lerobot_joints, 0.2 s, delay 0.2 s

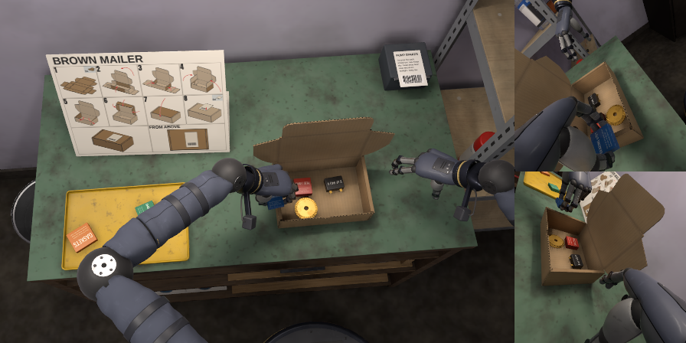R joints 37 54 -34 108 76 -66 -16, 525 -221 123, 6 7 -100, 63 77 9, 96, tips 15 -12 123, 24 105 124, 7 106 125, -10 40 66, -21 39 60. L joints 92 46 -107 99 113 -44 -41, 512 122 108, 0 0 -100, -16 99 1, 35, tips 15 -20 124, 24 -70 126, 7 -71 125, -10 -43 56, -22 -42 51. Torso joints 682. Base. Camera 145 201 1266, 36 -3 -93, -8 -100 0
{"right_j1.pos": 37.0, "right_j2.pos": 53.9, "right_j3.pos": -33.8, "right_j4.pos": 108.0, "right_j5.pos": 76.0, "right_j6.pos": -65.6, "right_j7.pos": -15.9, "right_grip.pos": 100, "right_thumb_x.pos": 14.8, "right_thumb_y.pos": -12.1, "right_thumb_z.pos": 123.0, "right_index_x.pos": 23.9, "right_index_y.pos": 105.5, "right_index_z.pos": 124.2, "right_middle_x.pos": 6.6, "right_middle_y.pos": 106.3, "right_middle_z.pos": 125.5, "right_ring_x.pos": -10.1, "right_ring_y.pos": 39.7, "right_ring_z.pos": 66.3, "right_little_x.pos": -21.1, "right_little_y.pos": 38.6, "right_little_z.pos": 59.7, "left_j1.pos": 92.1, "left_j2.pos": 46.4, "left_j3.pos": -106.7, "left_j4.pos": 98.7, "left_j5.pos": 113.2, "left_j6.pos": -44.1, "left_j7.pos": -41.1, "left_grip.pos": 37, "left_thumb_x.pos": 15.0, "left_thumb_y.pos": -20.0, "left_thumb_z.pos": 124.4, "left_index_x.pos": 23.9, "left_index_y.pos": -69.9, "left_index_z.pos": 125.6, "left_middle_x.pos": 6.7, "left_middle_y.pos": -70.5, "left_middle_z.pos": 125.0, "left_ring_x.pos": -10.1, "left_ring_y.pos": -43.1, "left_ring_z.pos": 55.8, "left_little_x.pos": -22.0, "left_little_y.pos": -41.5, "left_little_z.pos": 51.1, "t1.pos": 682.0, "forward.pos": 0.0, "left.pos": 0.0, "turn_left.pos": 0.0}

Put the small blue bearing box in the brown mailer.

{"right_j1.pos": 37.3, "right_j2.pos": 53.8, "right_j3.pos": -33.8, "right_j4.pos": 108.2, "right_j5.pos": 76.0, "right_j6.pos": -66.0, "right_j7.pos": -15.6, "right_grip.pos": 100, "right_thumb_x.pos": 14.9, "right_thumb_y.pos": -11.6, "right_thumb_z.pos": 123.5, "right_index_x.pos": 24.0, "right_index_y.pos": 105.6, "right_index_z.pos": 124.2, "right_middle_x.pos": 6.6, "right_middle_y.pos": 106.5, "right_middle_z.pos": 125.5, "right_ring_x.pos": -10.1, "right_ring_y.pos": 39.8, "right_ring_z.pos": 65.9, "right_little_x.pos": -20.8, "right_little_y.pos": 38.5, "right_little_z.pos": 59.9, "left_j1.pos": 87.8, "left_j2.pos": 32.7, "left_j3.pos": -106.4, "left_j4.pos": 91.1, "left_j5.pos": 114.5, "left_j6.pos": -42.6, "left_j7.pos": -45.1, "left_grip.pos": 21, "left_thumb_x.pos": 15.9, "left_thumb_y.pos": -35.3, "left_thumb_z.pos": 121.6, "left_index_x.pos": 22.8, "left_index_y.pos": -61.1, "left_index_z.pos": 123.6, "left_middle_x.pos": 6.4, "left_middle_y.pos": -63.7, "left_middle_z.pos": 123.0, "left_ring_x.pos": -10.2, "left_ring_y.pos": -43.4, "left_ring_z.pos": 55.6, "left_little_x.pos": -21.6, "left_little_y.pos": -41.5, "left_little_z.pos": 51.0, "t1.pos": 679.3, "forward.pos": 0.2, "left.pos": 0.0, "turn_left.pos": 0.0}
